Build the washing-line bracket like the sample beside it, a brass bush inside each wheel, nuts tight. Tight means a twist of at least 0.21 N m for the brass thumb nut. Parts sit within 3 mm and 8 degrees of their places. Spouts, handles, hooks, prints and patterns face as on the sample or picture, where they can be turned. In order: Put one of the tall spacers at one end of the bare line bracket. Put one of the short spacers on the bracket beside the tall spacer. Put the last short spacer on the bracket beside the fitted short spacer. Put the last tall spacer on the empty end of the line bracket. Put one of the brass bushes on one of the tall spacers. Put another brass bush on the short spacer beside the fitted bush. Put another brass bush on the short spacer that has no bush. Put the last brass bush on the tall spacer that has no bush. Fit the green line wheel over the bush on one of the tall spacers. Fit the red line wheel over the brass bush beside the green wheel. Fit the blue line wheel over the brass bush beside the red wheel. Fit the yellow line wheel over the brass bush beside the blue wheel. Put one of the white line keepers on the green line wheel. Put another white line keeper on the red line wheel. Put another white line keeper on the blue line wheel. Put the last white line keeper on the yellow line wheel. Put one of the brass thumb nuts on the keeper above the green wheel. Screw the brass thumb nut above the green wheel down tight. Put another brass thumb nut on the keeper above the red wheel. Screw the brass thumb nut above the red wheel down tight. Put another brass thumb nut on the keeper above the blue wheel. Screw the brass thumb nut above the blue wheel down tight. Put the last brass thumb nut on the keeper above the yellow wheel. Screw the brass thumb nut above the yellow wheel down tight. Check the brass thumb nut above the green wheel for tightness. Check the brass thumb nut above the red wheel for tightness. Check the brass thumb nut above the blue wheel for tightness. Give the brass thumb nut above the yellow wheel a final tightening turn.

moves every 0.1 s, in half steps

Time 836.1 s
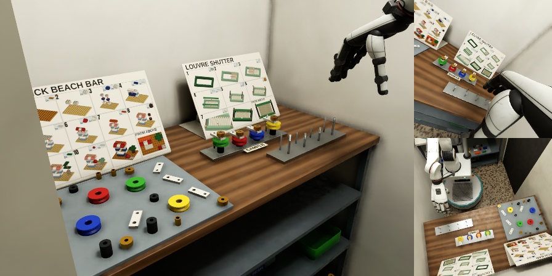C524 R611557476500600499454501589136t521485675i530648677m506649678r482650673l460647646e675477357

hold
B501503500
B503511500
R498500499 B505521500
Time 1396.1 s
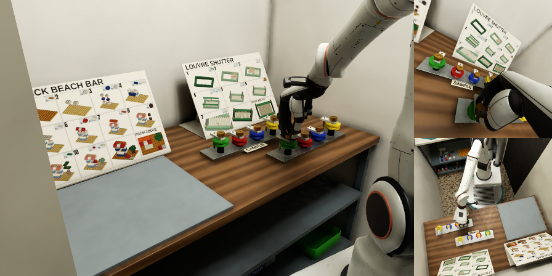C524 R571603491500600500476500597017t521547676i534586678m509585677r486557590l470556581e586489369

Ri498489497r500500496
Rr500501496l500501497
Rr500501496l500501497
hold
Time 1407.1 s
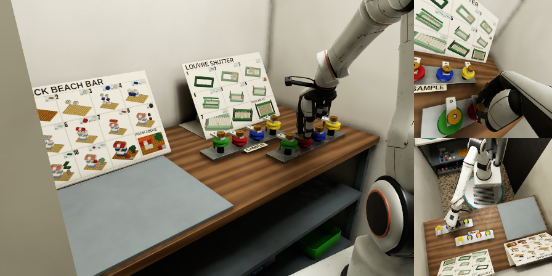C524 R588608504499600500514500599016t516547676i535583678m509586678r486560580l469560572e587492380

R501498498500532500500t510524492i497489496
R501498498498532499500
R498496499498532499500t512524492
R498496499500532500500
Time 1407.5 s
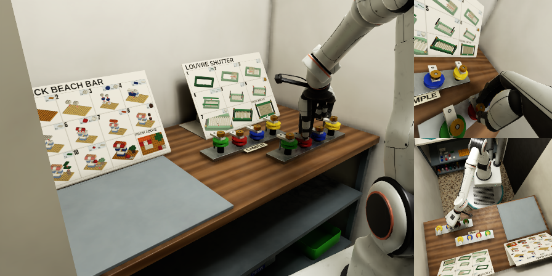C524 R588607504499600500537501593015t519548676i534583678m509585679r486561579l469560572e586493381

R501498498501532498500
R501498498501532498500
R501496498498534499500
R503496499498534499500
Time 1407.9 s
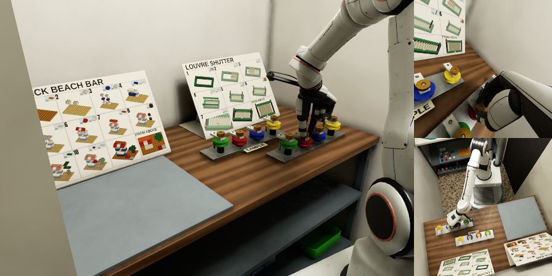C524 R587607504499600500558500581015t519548676i534583678m509586679r486561579l469560572e583493383

R503498499500532500500
R502498496500532500500t510523492m499485493
R501498498500500500500
hold
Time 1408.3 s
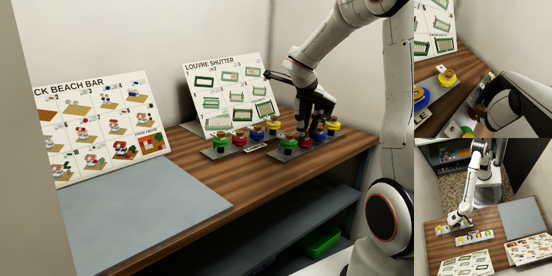C524 R588607504499600500565500576015t520547676i534583678m508585678r486561579l469560572e582494385

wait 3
Rt509522493m500486494
Rt504511497i499495498m500493497
Rt500499500i500501500m499500500
Rm500501500
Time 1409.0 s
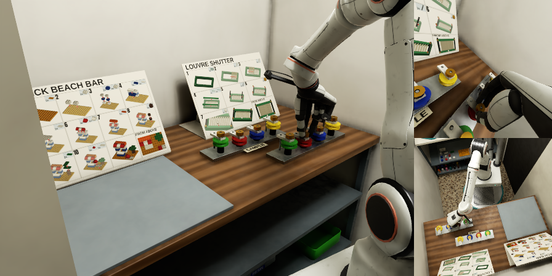C524 R588607504499600500565500576018t519546676i534584678m508587679r486561579l469560572e582494385

Rt500499500i500502500m500502500
Rt501499500i500502500m500502500
Rt501497500i500503500m500503500
Rt502493500i499509500m500506499r500497504l500500503
Ri499509500r500497509l501497506
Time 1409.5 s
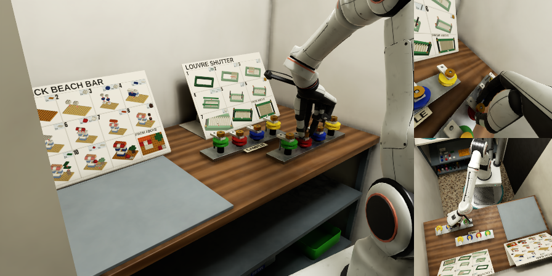C524 R588607504499600500565500576027t520542676i534589678m508591678r486560580l468560573e582494385

Rt501497500i499505500r500497509l501496509
Rm501501500r500499503l501498505
Ri500499500r500500503l500500502
Rr500500503l501500502
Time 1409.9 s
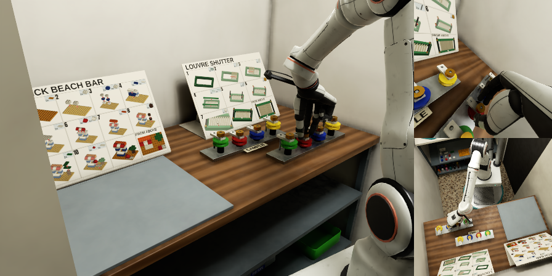C524 R588607504499600500565500576034t521539676i533594678m509594678r486557588l469557581e582494385

Rr500501505l500500502
Rr500500503l500500502
Rt500499500i500501500r500500502l501499502
R501494498500498500500t500500501r500500501l501499501
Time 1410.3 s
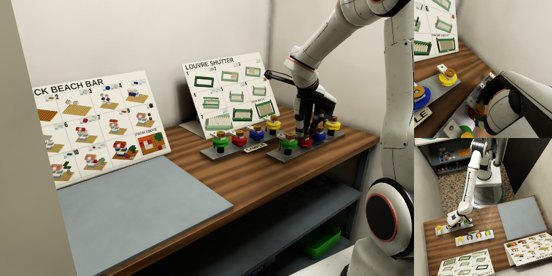C524 R588607504499600500565500576034t521539676i533594678m509594678r486557593l469556583e582494385

R501486498500494500500l501499501
R501478498500486500500
R503474499500478500500
R509476504500472500500
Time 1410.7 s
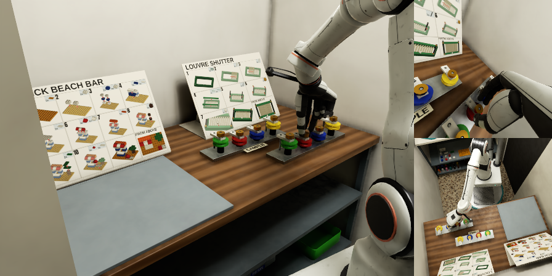C524 R588604504500600500557500582034t521539677i533594678m509594678r486557594l470555584e583493382

R516482509500468500500
R522488514502466501500
R525492517502466501500
R527496518502466501500
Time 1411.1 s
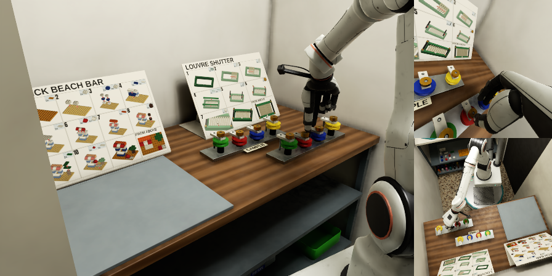C524 R592601507500600499534501594034t521539677i533594678m509594678r486557594l470555584e586493381

R525498517500466500500
R525498517500468500500
R525498517502468501500
R526498516502468501500
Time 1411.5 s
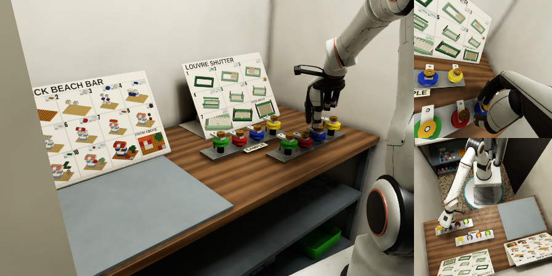C524 R597601512500600499509501600034t521539677i533594678m509594678r486557594l470555584e590494385

R526498516502468501500
R523500517502470501500
R521500516500470500500
R519502512500474500500
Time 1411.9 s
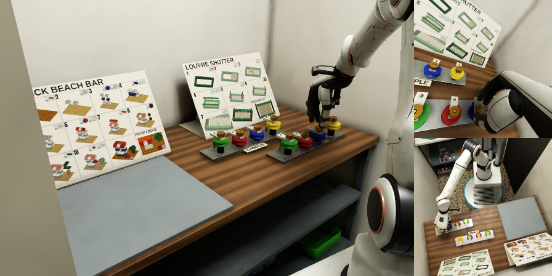C524 R602601516500600499485501599034t521539677i533594678m509594678r486557594l470555584e594497390

R516504509502482501500
R509504504502492501500
R502500501
hold
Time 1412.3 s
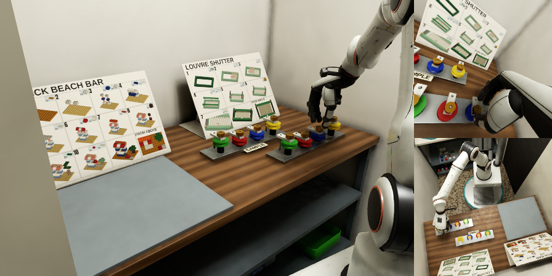C524 R604602517500600500477500597034t521539677i533594678m509594678r486557594l470555584e596498393

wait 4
R499498497
hold
hold
hold
R499504497
R500512496
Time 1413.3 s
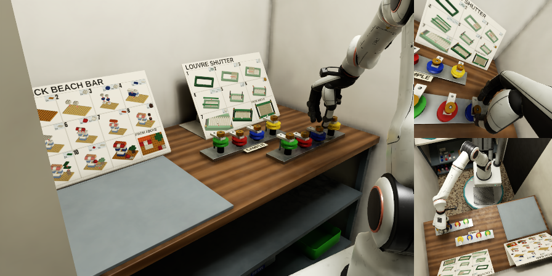C524 R604603517500600500477500597034t521539677i533594678m509594678r486557594l470555584e596498393

R500518496
R501518498
R501514498500498500500
R501510498
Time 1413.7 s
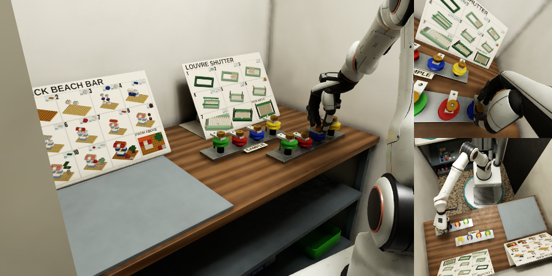C524 R604606517500600500476500597034t521539677i533594678m509594678r486557594l470555584e596499394

hold
hold
R499498497t500504499i500498500m500497500
Rt500507499i500496500m500495500
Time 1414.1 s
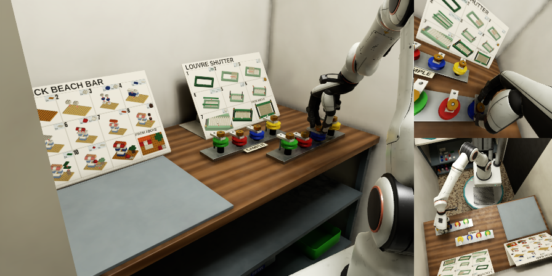C524 R604607517500600500476500597031t521541677i533593678m509592678r486557594l470555584e596499395

Rt500506500i500496500
Ri500496500m500495500
Rt500503500i500496500m500495500
Rt500505500i500496500m500495500
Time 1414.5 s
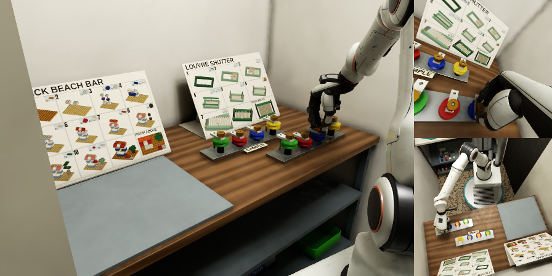C524 R604607517500600500476500597020t521546677i534588678m509587678r486557594l470555584e596499395

Rt500501500i500495500m499500500
Rt500505499i500498500m500497499
Rt501514496i499495498m499493497r500500497l500501497
Rt502518494i498493497m500490496r500500496l501500496
Rr500500496l501501496
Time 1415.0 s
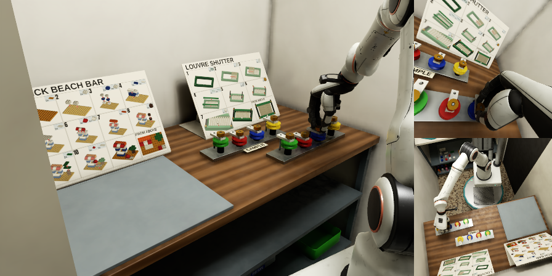C524 R604607517500600500476500597017t521548676i533587678m509586678r486557590l470556581e596499395

Rt502518495i499492498m500490497r500500496l501501496
Rt502520494i499490497m499489496r500500496
Rt503522493i498489497m499488495r500501496l500501497
Rt503525491i498489496m499487494r500501496l500501497
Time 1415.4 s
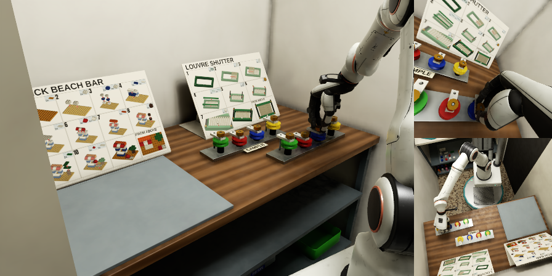C524 R604607517500600500476500597017t521548676i534586678m509585678r486558586l470557577e596499395

R501498498500502500500r500501496l500501497
R501498498500512500500r499501496l500501497
R500498500500524500500r499501497l500501497
R500498500500532500500
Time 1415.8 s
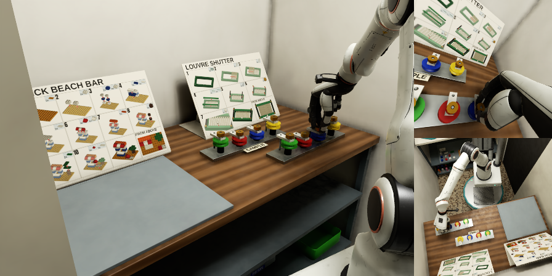C524 R604607517500600500488500599016t519548676i534585677m508585678r486558581l469559573e595499394

R501498498500536500500r500502498l500501499
R501496498500536500500
R501496498501534498500
R501498498501534498500t508525492r500502499
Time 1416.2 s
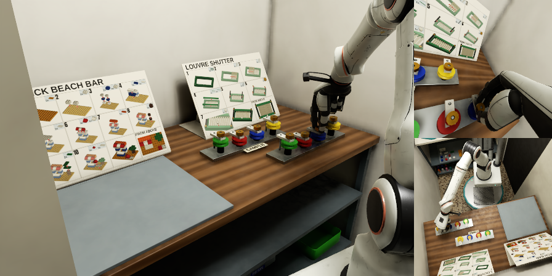C524 R604607517500600500513500599016t517548676i534585677m509586678r486560580l469560572e593497392

R500496500500534500500
R501496498500532500500
R501498498500532500500
R501498498500534500500t510525492
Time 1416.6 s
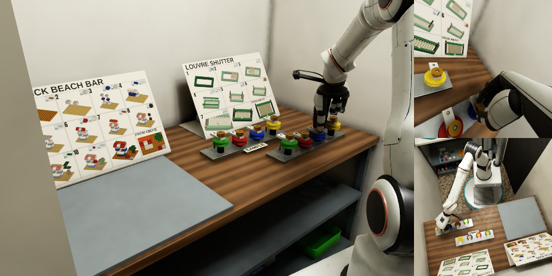C524 R604607517499600500537500593016t517548676i534585677m509586678r486561579l469560572e590497391

R501496498500534500500
R501496498499528497500
R498498499499518497500
R498498499500514500500t512525492i497489497
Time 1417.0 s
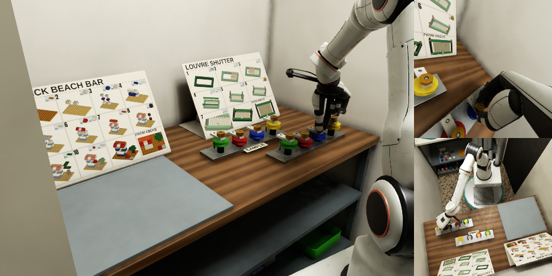C524 R604607517500600500552500585016t517548676i534585677m508585678r486561579l469560572e588498393

R498496499500512500500
R497498501500510500500
R497498501500510500500
R497496501500516500500t513526492i497488496
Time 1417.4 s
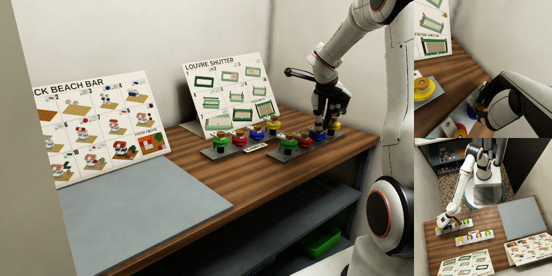C524 R604607517500600500559500581015t517548676i534586678m508584677r486561579l469560572e588498393

R497498501500526500500
R497498501500526500500
R498498499500520500500t514526491
R500498500500514500500
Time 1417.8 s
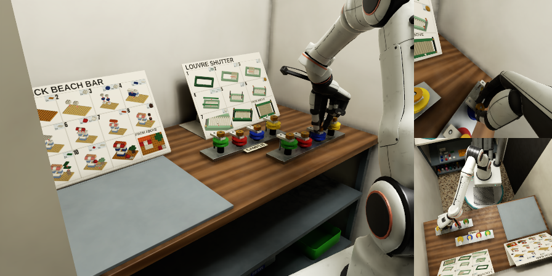C524 R604607517500600501571499570015t521548677i534585678m508585678r486561579l469560572e586499396

R501498498500512500500
R501498498500512500500
R501498498497510501500
R501498498497512501500
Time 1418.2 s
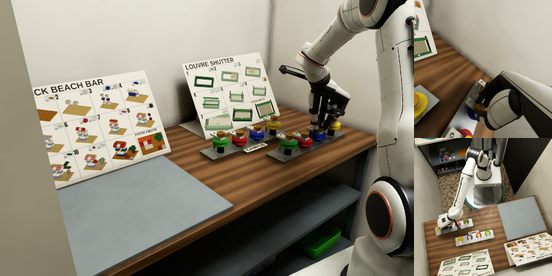C524 R604607517500600500576500565015t521548677i534584678m508585678r486562579l469560572e585500397

R501498498503498499500
hold
R501498498500498500500
R501498498t508525491
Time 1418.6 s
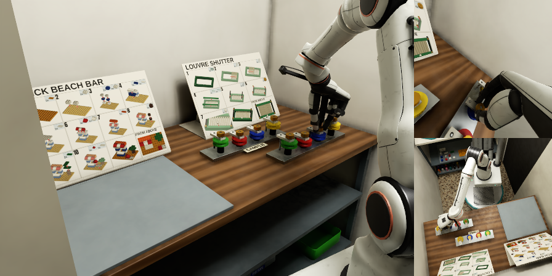C524 R604607517500600501574499567015t522548677i534584678m508585678r486562579l469560572e585500397

hold
Rt505515496i498493498m500492497
Rt501503500i500499500m500499500
Rt500499500i500501500m500501500
Rt500499500i500502500m500501500
Rt501499499m500502499
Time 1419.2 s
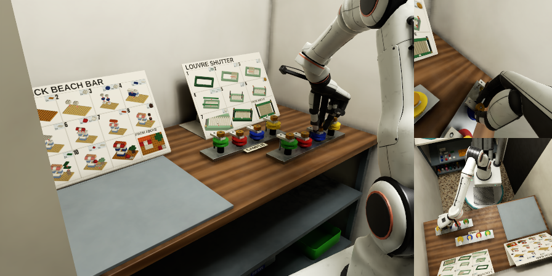C524 R604607517500600501575499566020t521546677i534587678m508587678r486562579l469560572e585500397

Rt501498500i500502500m500503500
Rt501493500i500507500m500508500r500498503l501498503
Rt500493500i499508500m500506500r500498505l500498504
Rt499496500i499505500r500497510l501497508
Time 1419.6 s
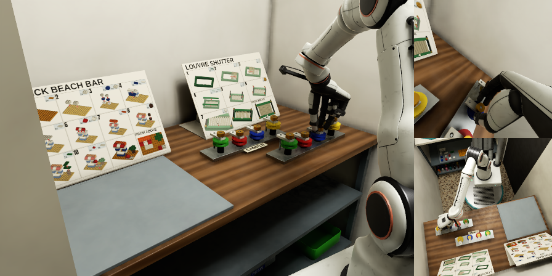C524 R604607517500600501575499566032t522540677i534593678m508593678r486560582l469558575e585500397

Ri500501500m501500500l500499505
Ri500499500r499500505l500500504
Rr500500503l500500502
Rr500500503l501500502
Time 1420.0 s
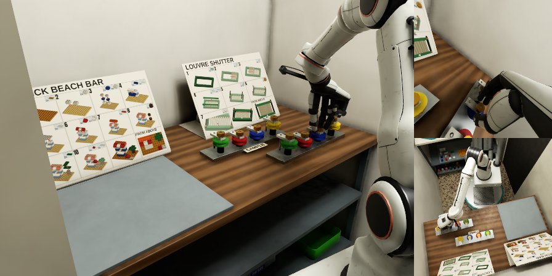C524 R604607517500600501575499566033t521539677i534594678m509593678r486558590l469557581e585500397

Rl501500502
Rr500499502l501500502
R501494498m500501500
R501486498500496500500l500499501
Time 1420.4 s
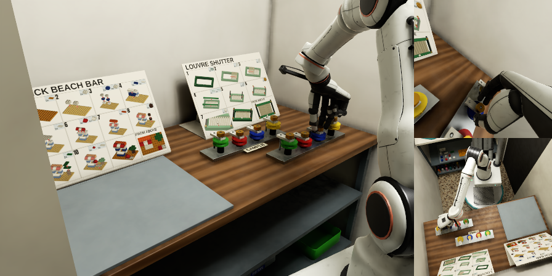C524 R604607517500600501575499567034t521539677i533594678m509594678r486557593l470557584e585500397

R501478498500488500500l500499501
R501474498500478500500
R502472496500472500500
R502470496500470500500
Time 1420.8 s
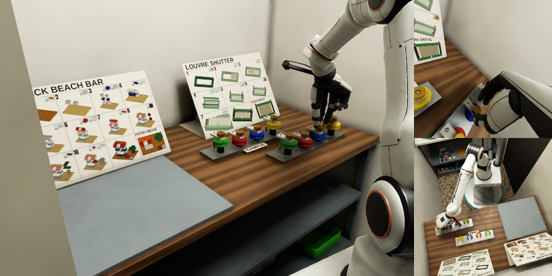C524 R604601517501600500562499579034t521539677i533594678m509594678r486557594l469556584e587498393

R503470499499468502500
R510476507501466503500
R519482512502466501500
R524490515500468500500
